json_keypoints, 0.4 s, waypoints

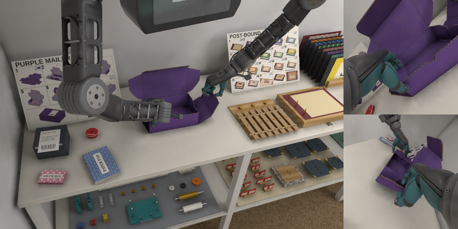R 93 -247 88, 5 17 -98, 27 95 17, 13, tips 17 27 107, 17 67 108, 7 43 74, -10 40 66. L 104 47 73, 32 5 -95, -91 30 -29, 63, tips 15 -8 125, 20 -85 126, 4 -86 125, -13 -78 122. Base. Camera -752 426 908, 66 -36 -66, -46 -89 3
{"right": {"points": [87.3, -267.3, 206.0, 88.5, -263.0, 84.9, 97.3, -231.6, 90.7], "thumb": [17.2, 26.8, 106.6], "index": [17.3, 66.5, 107.8], "middle": [6.6, 43.4, 74.0], "ring": [-10.2, 40.2, 65.6]}, "left": {"points": [65.8, 40.3, 187.0, 66.1, 58.9, 61.5, 141.3, 34.4, 85.2], "thumb": [14.7, -7.9, 124.6], "index": [20.1, -85.2, 125.5], "middle": [3.9, -85.6, 125.0], "ring": [-12.7, -78.3, 121.6]}, "base": [0.0, 0.0, 0.000]}

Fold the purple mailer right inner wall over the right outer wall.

{"right": {"points": [87.1, -267.5, 205.7, 88.9, -260.9, 85.1, 96.4, -234.1, 90.0], "thumb": [17.2, 29.8, 106.6], "index": [17.3, 61.5, 107.8], "middle": [6.6, 43.8, 73.3], "ring": [-10.2, 40.9, 65.2]}, "left": {"points": [66.2, 40.8, 181.4, 70.9, 57.9, 57.9, 133.3, 37.4, 76.2], "thumb": [15.6, -12.8, 124.6], "index": [20.6, -80.2, 125.0], "middle": [4.0, -80.7, 124.6], "ring": [-12.8, -78.5, 121.5]}}
